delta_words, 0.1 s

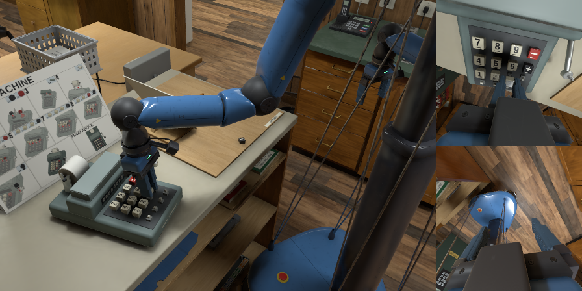R 552 692 1171, 0 100 0, 88 0 47, 94. L -159 706 712, 13 99 -4, 33 0 94, 18. Base. Camera 1636, 2 62 79, 100 -3 0

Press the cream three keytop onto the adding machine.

R right 0 L right 0 close 18 B500500500
